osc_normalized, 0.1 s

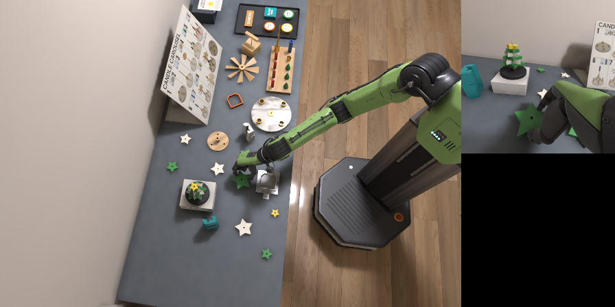R 571 -368 846, 37 21 -90, 50 -87 0, 25, tips 15 18 124, 15 72 125, 6 44 68, -10 40 61. Base. Camera 821 -24 2164, -19 -32 -93, -80 60 -4

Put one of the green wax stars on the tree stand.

[-0.111, -0.039, 0.077, 0.003, 0.000, -0.065, 0.79, 0.000, 0.000, 0.000, 0.000, 0.000, 0.000, 0.000, 0.000, -0.006, 0.000, 0.003, -0.010, 0.000, 0.000, 0.000]
